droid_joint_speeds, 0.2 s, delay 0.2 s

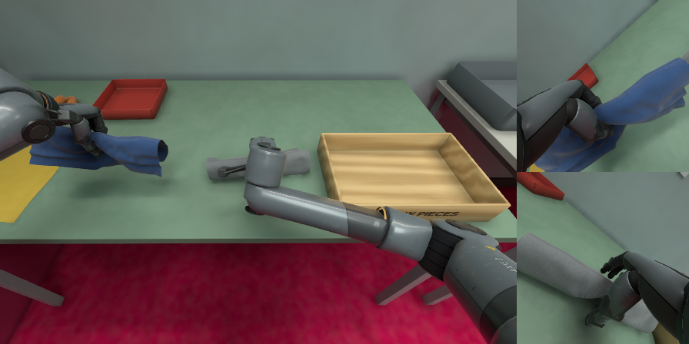R joints 43 31 -64 105 2 -79 78, 598 2 34, 25 0 -97, 97 -1 25, 84, tips 17 -4 123, 28 97 125, 6 97 124, -17 97 121. L joints 9 86 -8 120 67 -62 36, 555 376 149, -1 0 -100, -100 4 1, 10, tips 16 -25 124, 24 -53 126, 6 -50 126, -13 -49 122. Torso joints 583. Base. Head 0 49. Camera 129 0 536, 66 0 -75, 0 -100 0

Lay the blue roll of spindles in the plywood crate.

[0.01, 0.01, 0.03, 0.05, 0.02, -0.05, -0.02, 0.12, 0.000, 0.000, 0.000, 0.000, 0.000, 0.000, 0.000, 0.000, 0.000, 0.000, 0.000, 0.000, 0.00, 0.00, 0.00, 0.00, 0.00, 0.00, 0.00, 1.00, 0.000, 0.000, 0.000, 0.000, 0.000, 0.000, 0.000, 0.000, 0.000, 0.000, 0.000, 0.000, 0.000, 0.000, 0.000, 0.00, 0.00, 0.00]
